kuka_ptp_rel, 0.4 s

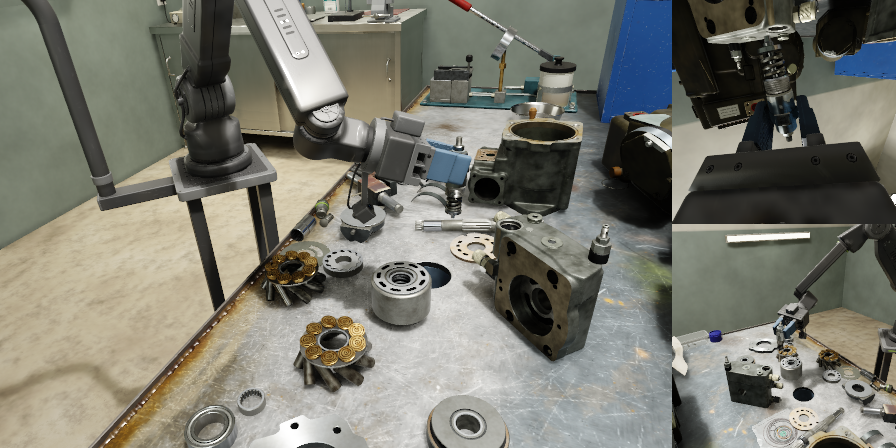R joints -12 29 106 100 55 41, 442 250 236, 33 89 -31, -94 32 -9, 31. Camera 926 -94 490, -82 29 -50, 37 92 -7

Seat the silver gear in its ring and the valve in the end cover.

PTP_REL {A1 -5.32, A2 3.93, A3 -2.45, A4 14.60, A5 -5.83, A6 3.27}
GRIP(0.3)
